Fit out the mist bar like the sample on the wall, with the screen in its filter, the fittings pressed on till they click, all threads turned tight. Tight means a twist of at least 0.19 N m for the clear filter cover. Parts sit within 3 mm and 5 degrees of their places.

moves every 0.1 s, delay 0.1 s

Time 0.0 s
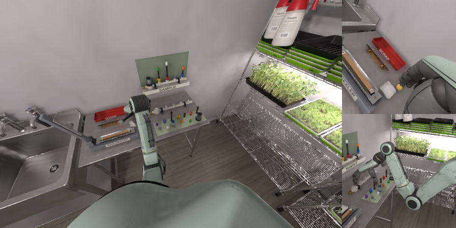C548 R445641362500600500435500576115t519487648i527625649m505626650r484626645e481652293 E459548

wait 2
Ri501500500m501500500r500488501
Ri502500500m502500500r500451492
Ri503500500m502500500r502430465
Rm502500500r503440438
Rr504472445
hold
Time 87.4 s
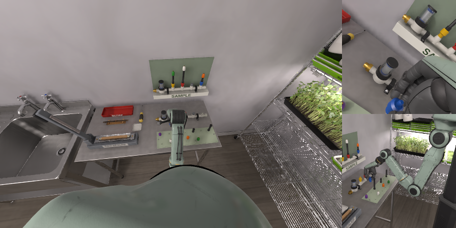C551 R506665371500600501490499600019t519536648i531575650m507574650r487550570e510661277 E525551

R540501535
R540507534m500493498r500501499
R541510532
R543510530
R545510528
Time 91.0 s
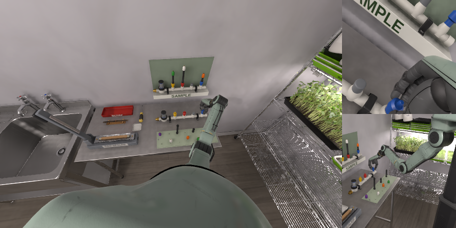C551 R571683408500600500490500599018t519536648i531574650m508573650r487551567e539641303 E525551

R500498500
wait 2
Rt502519494i499490497m500491496
Rt500501500i500499500m500499500
Rt500499500i500501500m500501500
hold
Rt500500499i499501499m500501499
hold
Rt500496500i500505500m500505500r500500501
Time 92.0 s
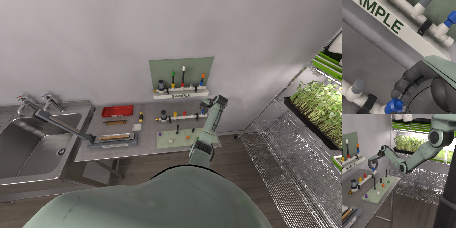C551 R571682408500600500490500600023t519534648i531576650m508575650r487551567e539641304 E525551

Rt500493500i500509500m500510500r500498506
hold
Rt501498500i500503500m500504500r500499506
Rr500499506
Rr500499506
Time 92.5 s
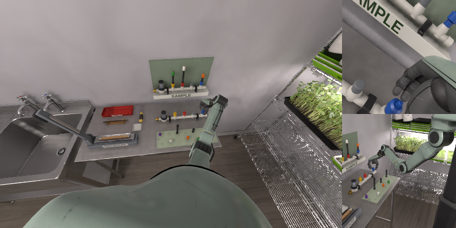C551 R571682408500600500490500600037t519528648i531584650m508584650r487549575e539641304 E525551

R499492498
R498477496
R493470489r500500501
R486472477
R480485467
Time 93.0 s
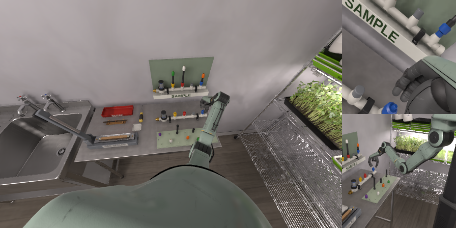C551 R569673404500600501490499600036t520528648i531584650m508584650r487548579e539641303 E525551

R478501462
R477513460
R476518461
R476519461
R477519461
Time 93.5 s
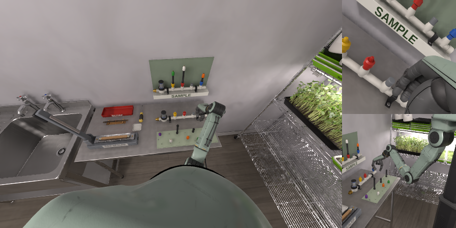C551 R557675384501600501490499600036t520528648i531584650m508584650r487548580e530654287 E525551

R479517464
R483514471
R488509481
R495505492
hold
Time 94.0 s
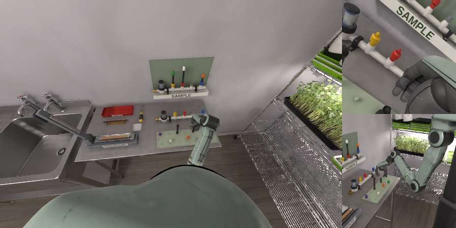C551 R548682369500600501490499600036t520528648i531584650m508584650r487548580e521662270 E525551

hold
R500500500
R499506500t500502500i500497500m500497500
R499519500t500503500i500496500m500495500
R499526500i500496500
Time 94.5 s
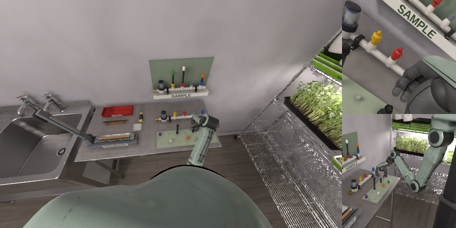C551 R548685369500600500490500600034t520529648i531582650m508582650r487548580e520662270 E525551

R499525500t500503500i500496500m500495500
R500517500i500496500m500495500
R500508499t500503500i500496500m500495500
Rt500503500i500496500m500495500
R500500500t500503500i500496500m500495500
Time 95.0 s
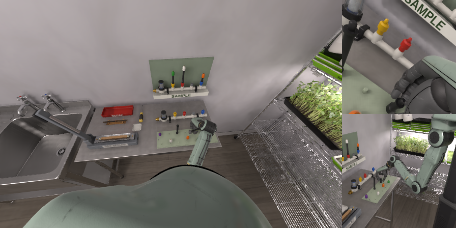C551 R548694369500600500490500600022t520534648i531575650m508574650r487548580e519663266 E525551

Rt500503500i500496500m500495500
Rt500503500i500496500m500495500
Rt500504500i500496500m500495500
Ri500495500m500495500
Rt499504500i500495500m500495500
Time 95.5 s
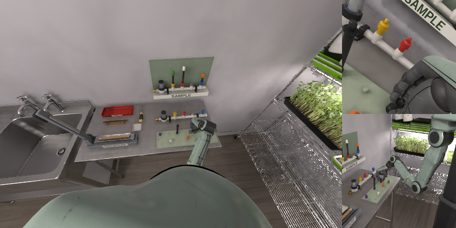C551 R548694369500600500490500600010t520539648i531569650m508566650r487548580e519663266 E525551

Rt499504500i500495500m500496500
Ri500500499m500499500
R500493501t500502499i499498499m500498498
R502478503t501506498i499496498m500496497r500500498
R507468511t501510497i499494498m500494497r500500496
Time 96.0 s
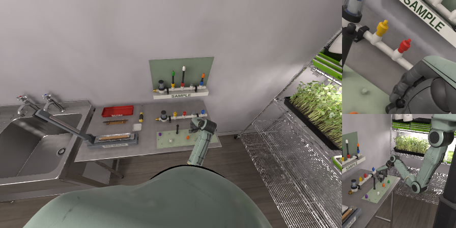C551 R548692369500600500490500600006t519541648i531567650m508564650r487548580e519663267 E525551

R515470525
R521476536i499494498r500500496
R523478539t501510497r500500497
R523477539r500500497
R523477539r500501497
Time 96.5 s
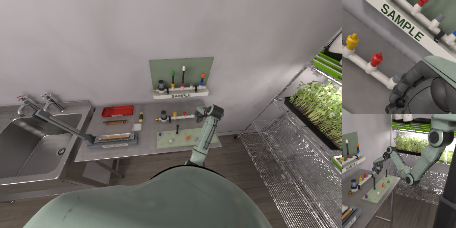C551 R557677385500600500490500599003t520542648i531566650m508562649r487549574e528656283 E525551

R523477538
R523477538r500501497
R521483535
R516495527r500501497
R510502517
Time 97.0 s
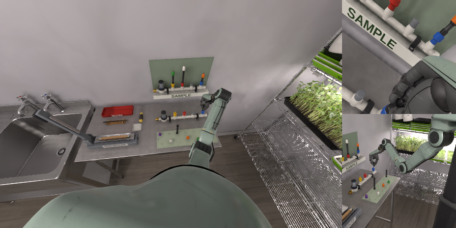C551 R569667405500600499490501599003t520542648i531566650m508562649r487550570e539641303 E525551

hold
R500501501r500501499
hold
hold
R501506500t502511497i498493498m499495498
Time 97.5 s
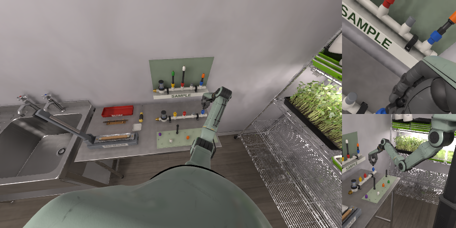C551 R571667408500600500490500600003t520542648i531566650m508562649r487551568e541638307 E525551

R502511500t502513496i498492498
R501511499i498492497
R500508499t501509498i498493498m500498500
R500509500t501508498
R500511500
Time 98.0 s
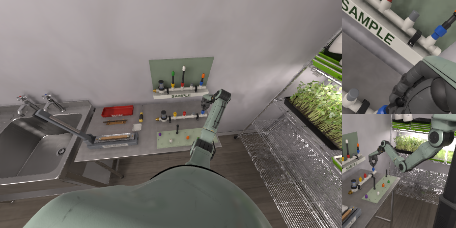C551 R571672408500600500490500600002t520543648i531567650m507560649r487551567e540639306 E525551

R500513499i498492497
R500513499
R500517499t502510497i498492497m500499499
R500519500t502512496i498491497m500499499
R499517500t501513496i499492497m500497499
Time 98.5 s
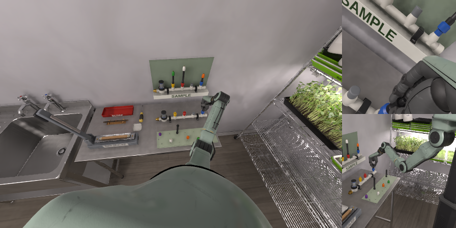C551 R572676409500600502490498599000t520542648i531566650m507557647r487551567e540640306 E525551

hold
hold
R499516499
R499516499
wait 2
R499510499
R499504499
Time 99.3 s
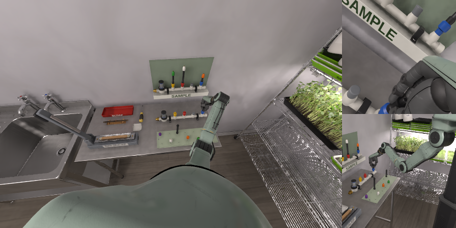C551 R572676409500600502490498600000t520542648i532565650m507556647r487551567e540640306 E525551

R499501500
R499498500
hold
R499498500t501510497i498493498
Rt501509498m500501500
Rt501510497m500500499
Rt501508497i498494497m500499499
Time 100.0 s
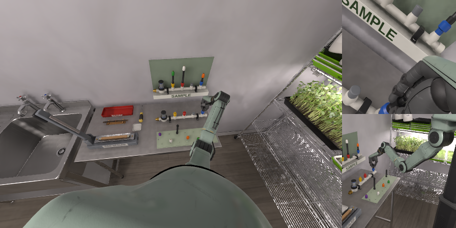C551 R571675408500600500490500600000t519543648i532566651m507557647r487551567e540639305 E525551

Rt500503499i499498499m500499500
Rt500499500i500501500m500500501
Rm500501500
Rt500499500i500501500
Ri500501500m500502500
Rt500497500i500503500m500504500
Rt500494500i500508499m500512501r500499503
Rt500490500i499510499m500522501r500497507
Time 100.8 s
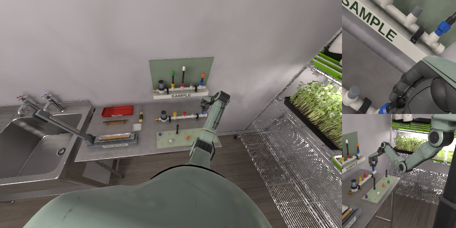C551 R572675408500600500490500600009t519538648i532571650m507562647r487551568e540639305 E525551

Rt500489500i499511499m500527501r500497508
Rt500490500i499509500m501517501r500498507
Rm501506501r500500505
Rt500498500r500500504
Rt500501500m500498501
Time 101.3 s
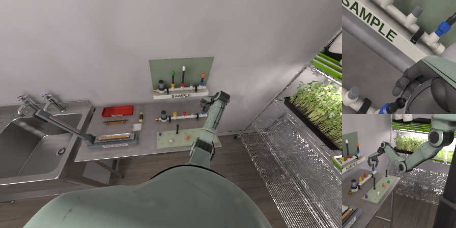C551 R571675408500600500490500600040t519526648i530584650m508585649r487548579e540639305 E525551

R500498500t500502500r500500501
R500485499
R501470497
R503463489
R505465480
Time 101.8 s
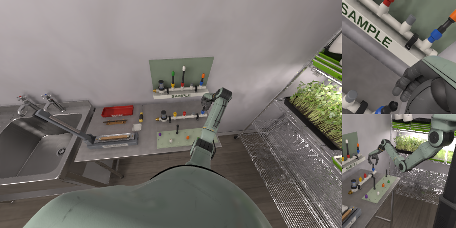C551 R572666407500600501490499600037t519528648i530584650m508584650r487548580e541638306 E525551

R508479468
R510497459
R511512456
R511519457
R510523458
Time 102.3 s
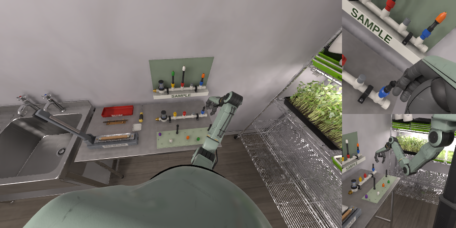C551 R577663385500600501490499600037t519528648i530584650m508584650r487548580e542647293 E525551

R509523461
R507524471
R505523482
R502514492
hold
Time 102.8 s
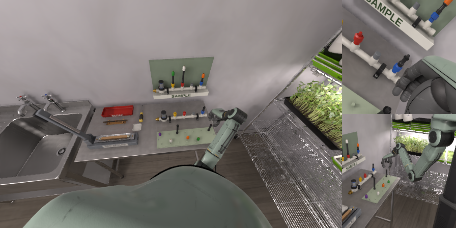C551 R580674372500600501490499600037t519528648i530584650m508584650r487548580e539653283 E525551

hold
R499514501t500501500i500499500m500498500
R499528502t500504500i500496500m500495500
R499535501m500495500
R500535501t500504500i500496500m500495500
